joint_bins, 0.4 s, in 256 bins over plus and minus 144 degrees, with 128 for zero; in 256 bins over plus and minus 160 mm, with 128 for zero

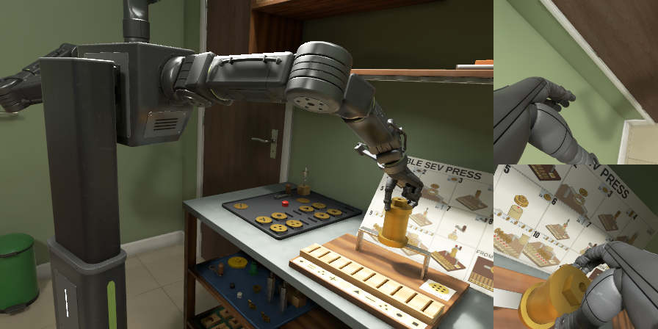R joints 64 102 -88 99 63 -38 49, 390 -603 1024, -1 1 -100, 83 -56 -2, 57, tips 8 5 104, 21 75 105, 6 76 105, -8 34 49, -18 33 45. L joints 116 129 -84 117 77 -64 10, 293 608 1241, 31 14 -94, -85 -40 -34, 81, tips 13 10 103, 18 -89 104, 3 -90 105, -11 -90 102, -24 -88 86. Torso joints 841. Base. Camera -476 -766 1304, 78 58 -24, 61 -79 6

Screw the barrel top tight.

128 128 128 128 126 126 132 132 131 129 128 128 128 128 128 128 128 127 129 127 128 129 127 128 128 128 128 128 128 128 255 128 128 128 128 128 128 128 128 128 128 128 128 128 128 128 128 128 128 128
